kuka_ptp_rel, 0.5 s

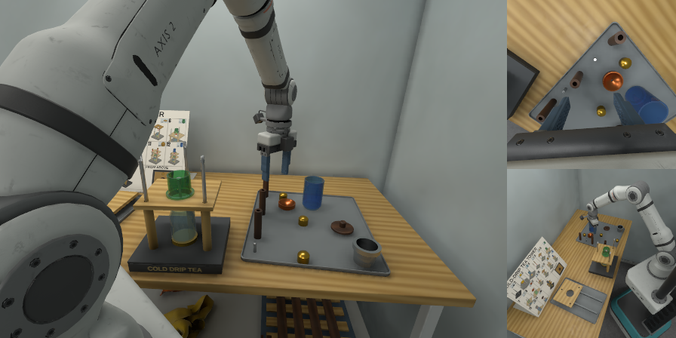R joints -18 39 91 0 50 -66, 618 184 135, -1 0 -100, 100 -10 -1, 70. Torso joints 496. Base. Camera 67 -223 414, 69 62 -37, 67 -74 2

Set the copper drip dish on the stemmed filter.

PTP_REL {A1 2.31, A2 11.41, A3 -9.79, A4 0.18, A5 -1.48, A6 -16.46}
